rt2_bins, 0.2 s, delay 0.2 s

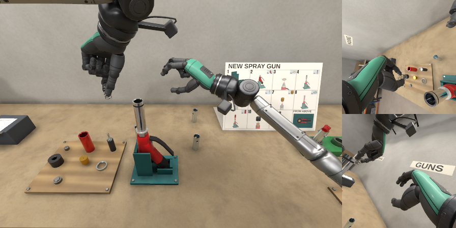R 648 3 1011, 41 76 -49, 25 43 87, 45, tips 15 17 124, 23 77 125, 6 77 125, -10 40 66, -22 39 59. L 543 163 1038, -21 28 -94, -81 -59 1, 4, tips 15 -33 124, 16 -62 125, 7 -44 67, -10 -41 59, -21 -40 54. Base. Head 0 22. Camera 202 0 1208, 81 0 -59, 0 -100 0

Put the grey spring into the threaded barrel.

0 128 128 128 128 128 128 134 128 128 128 128 128 128 128 128 128 128 128 128 128 128 128 119 105 139 128 128 153 255 128 128 128 128 128 128 128 128 128 128 128 128 128 128 128 128 128 128 128 128
